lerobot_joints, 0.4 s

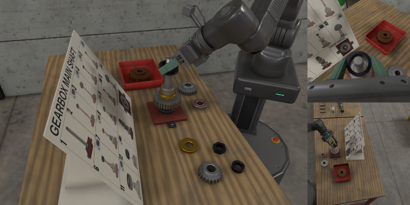R joints 17 36 87 -53 62 -70, 515 -347 181, -12 -70 -71, -99 16 0, 57. Torso joints 380. Base. Camera 1137 -200 537, -75 -23 -61, -31 95 2
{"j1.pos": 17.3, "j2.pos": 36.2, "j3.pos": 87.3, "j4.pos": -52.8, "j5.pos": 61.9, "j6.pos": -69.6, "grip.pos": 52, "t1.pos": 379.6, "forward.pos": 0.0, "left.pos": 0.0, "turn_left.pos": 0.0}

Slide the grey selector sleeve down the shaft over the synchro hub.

{"j1.pos": 17.6, "j2.pos": 40.2, "j3.pos": 90.8, "j4.pos": -56.4, "j5.pos": 57.2, "j6.pos": -62.7, "grip.pos": 43, "t1.pos": 379.7, "forward.pos": 0.0, "left.pos": 0.0, "turn_left.pos": 0.0}
